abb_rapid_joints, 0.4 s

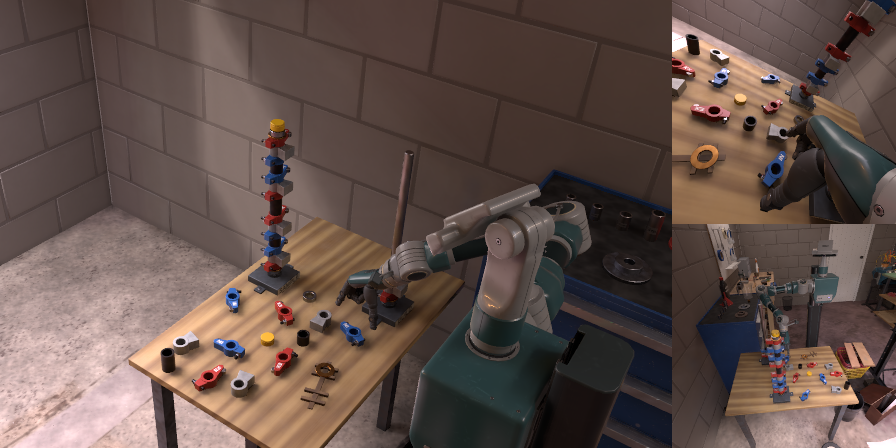R joints 65 87 -90 118 46 -38 66, 466 -333 101, 4 18 -98, 98 -18 0, 67, tips 15 -9 124, 15 102 125, 6 43 74, -10 40 66, -21 39 59. Torso joints 648. Base. Camera -161 820 1248, 43 -70 -57, -83 -56 6
MoveAbsJ [65.0,87.3,-90.2,117.5,46.4,-37.7,65.5], vmax, fine, tool0;
g_MoveTo 66.6;
Set_thumb [14.8,-8.8,123.9];
Set_index [14.7,102.3,124.8];
Set_middle [6.0,43.3,74.3];
Set_ring [-9.8,39.9,66.2];
Set_little [-21.3,38.7,59.4];
Set_torso [648.3];
Set_base [0.0,0.0,0.0];

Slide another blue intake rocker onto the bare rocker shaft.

MoveAbsJ [62.7,79.4,-97.5,110.0,27.4,-40.6,89.4], vmax, fine, tool0;
g_MoveTo 66.5;
Set_thumb [14.8,-9.4,123.6];
Set_index [14.8,101.8,124.9];
Set_middle [5.8,44.1,73.6];
Set_ring [-9.9,40.0,66.0];
Set_little [-21.2,39.3,59.1];
Set_base [0.0,-0.2,0.0];
